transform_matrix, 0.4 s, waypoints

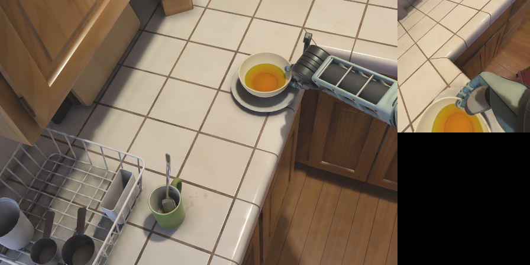R 887 21 62, 77 35 -54, -14 -73 -66, 1, tips 14 34 104, 19 44 105, 3 52 104, -11 49 102, -22 45 91. Camera 135 479 1117, 54 -12 -84, -38 -92 -11
matrix: 0.629 -0.139 0.765 0.887 -0.584 -0.734 0.346 0.021 0.514 -0.664 -0.543 0.062; gripper: 0.001; thumb: 0.014 0.034 0.104; index: 0.019 0.044 0.105; middle: 0.003 0.052 0.104; ring: -0.011 0.049 0.102; little: -0.022 0.045 0.091

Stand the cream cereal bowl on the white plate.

matrix: 0.629 -0.140 0.764 0.888 -0.584 -0.734 0.346 0.022 0.513 -0.664 -0.544 0.062; gripper: 0.007; thumb: 0.015 0.032 0.104; index: 0.020 0.047 0.105; middle: 0.003 0.056 0.105; ring: -0.011 0.053 0.102; little: -0.022 0.047 0.091
